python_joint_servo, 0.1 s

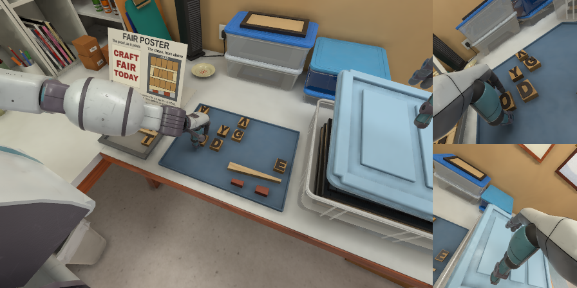R joints 92 49 -54 124 58 -99 60, 651 -168 1199, 0 0 -100, 100 0 0, 119, tips 21 -14 152, 30 130 154, 6 130 155. L joints 80 74 -96 121 18 -52 84, 585 350 817, 6 -1 -100, -99 -10 -6, 36, tips 21 -19 153, 22 -97 155, 9 -54 92. Torso joints 504. Camera 164 37 1465, 52 30 -80, 50 -87 0
right.servo_j([1.604, 0.862, -0.936, 2.158, 1.007, -1.734, 1.054])
right.gripper.move(0.119)
right.move_thumb(0.021, -0.014, 0.152)
right.move_index(0.030, 0.130, 0.154)
right.move_middle(0.006, 0.130, 0.155)
left.servo_j([1.391, 1.288, -1.668, 2.115, 0.321, -0.902, 1.465])
left.gripper.move(0.036)
left.move_thumb(0.021, -0.019, 0.153)
left.move_index(0.022, -0.097, 0.155)
left.move_middle(0.009, -0.054, 0.092)
torso.move(0.504)

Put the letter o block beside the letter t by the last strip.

left.gripper.move(0.034)
left.move_thumb(0.021, -0.022, 0.153)
left.move_index(0.022, -0.094, 0.155)
